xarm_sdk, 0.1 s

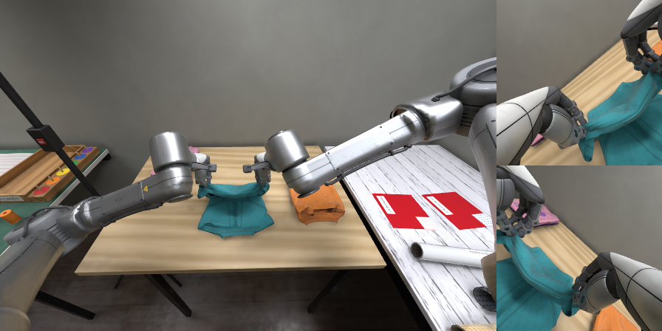R 561 -60 127, 0 -1 -100, 99 17 -1, 0, tips 18 47 132, 24 62 135, 7 62 134, -11 59 131. L 562 130 127, 0 0 -100, -100 9 0, 0, tips 18 -47 132, 25 -62 135, 6 -61 135, -11 -58 131. Base. Camera 140 -2 560, 76 -2 -65, -3 -100 0
right.set_servo_cartesian([561.0, -59.8, 126.9, -179.7, 0.2, 99.7])
right.set_gripper_position(0)
right.move_thumb(18.1, 46.9, 131.8)
right.move_index(24.1, 61.8, 134.9)
right.move_middle(6.8, 61.6, 134.1)
right.move_ring(-10.9, 58.8, 131.4)
left.set_servo_cartesian([562.2, 130.4, 127.3, 179.8, 0.2, -95.4])
left.set_gripper_position(0)
left.move_thumb(18.1, -46.7, 132.3)
left.move_index(24.9, -62.3, 135.0)
left.move_middle(5.9, -61.0, 134.6)
left.move_ring(-11.4, -57.6, 131.3)
base.move(0.0, 0.0, 0.0)

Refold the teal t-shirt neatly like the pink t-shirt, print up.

right.set_servo_cartesian([587.4, -60.1, 142.4, -179.8, 0.3, 99.7])
right.move_thumb(18.1, 56.8, 127.8)
right.move_index(23.1, 53.8, 131.9)
right.move_middle(6.6, 59.4, 133.0)
right.move_ring(-10.9, 59.6, 131.4)
left.set_servo_cartesian([588.6, 129.7, 143.0, 180.0, 0.1, -95.4])
left.move_thumb(18.0, -56.3, 128.0)
left.move_index(23.4, -54.5, 131.9)
left.move_middle(5.8, -57.7, 133.2)
left.move_ring(-11.4, -57.5, 131.4)
base.move(-0.1, 0.0, 0.0)
